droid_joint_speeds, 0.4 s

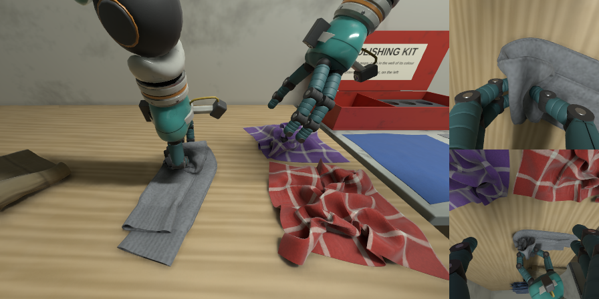R joints 62 49 -39 96 90 -84 -129, 484 -110 948, -1 48 -88, -100 0 1, 125, tips 0 -72 146, 12 71 146, -12 71 147. L joints 118 35 -126 108 -109 44 -70, 477 84 862, 37 3 -93, -93 -6 -37, 14, tips 0 16 145, 12 -16 147, -12 -15 147. Torso joints 480. Base. Head 0 33. Camera 197 0 1054, 84 0 -54, 0 -100 0

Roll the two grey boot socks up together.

[0.00, 0.00, 0.00, 0.00, 0.00, 0.00, 0.00, 0.01, 0.000, 0.000, 0.000, 0.000, 0.000, 0.000, 0.000, 0.000, 0.000, -0.10, 0.05, 0.12, -0.37, 0.89, 0.02, -0.96, 0.51, 0.000, 0.054, 0.000, 0.000, -0.050, 0.001, 0.000, -0.053, 0.001, 0.000, 0.000, 0.000, 0.000, 0.00, 0.00]
